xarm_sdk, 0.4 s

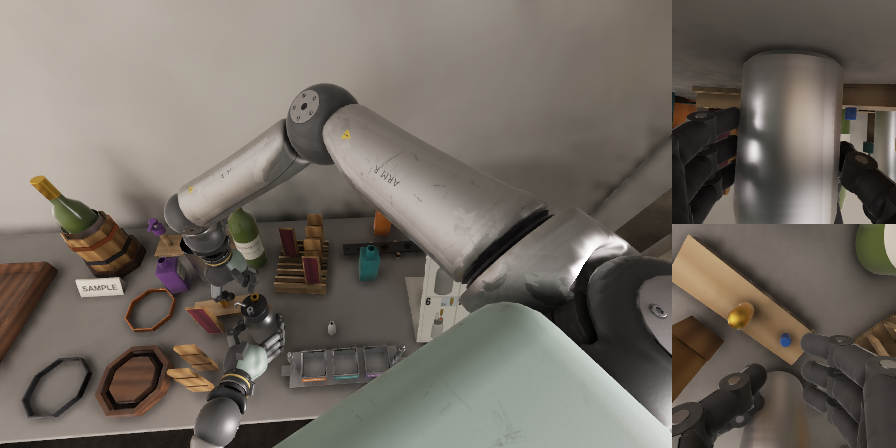R 547 5 107, 0 -1 -100, 39 -92 1, 26, tips 0 -22 145, 23 21 146, 0 21 146, -23 21 147. L 447 -17 66, 73 -56 -40, 61 79 0, 67, tips 0 45 145, 23 -38 146, 0 -39 146, -23 -37 146. Base. Head -30 50. Camera 121 -38 780, 55 -32 -77, -50 -87 0
right.set_servo_cartesian([547.1, 5.2, 106.7, 179.5, 0.3, 22.7])
right.set_gripper_position(172)
right.move_thumb(0.0, -22.4, 144.6)
right.move_index(23.0, 21.2, 146.4)
right.move_middle(0.0, 20.9, 146.4)
right.move_ring(-23.0, 21.0, 146.6)
left.set_servo_cartesian([447.4, -17.1, 66.1, 179.3, 66.5, 141.9])
left.set_gripper_position(451)
left.move_thumb(0.0, 45.3, 145.1)
left.move_index(23.0, -38.4, 146.1)
left.move_middle(0.0, -39.3, 146.3)
left.move_ring(-23.0, -37.0, 146.4)
base.move(0.0, 0.0, 0.0)
head.move(-30.0, 50.0)

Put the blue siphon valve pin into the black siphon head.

right.set_servo_cartesian([546.3, 3.7, 61.4, 179.5, 0.3, 22.7])
right.set_gripper_position(93)
right.move_thumb(0.0, -11.5, 141.3)
right.move_index(23.0, 15.2, 144.4)
right.move_middle(0.0, 15.0, 144.4)
right.move_ring(-23.0, 14.6, 144.6)
left.set_servo_cartesian([447.5, -16.8, 66.3, 179.5, 66.6, 142.2])
left.set_gripper_position(350)
left.move_thumb(0.0, 13.8, 139.7)
left.move_index(23.0, -21.2, 143.4)
left.move_middle(0.0, -22.2, 144.1)
left.move_ring(-23.0, -21.4, 143.8)
base.move(0.1, 0.2, 0.0)
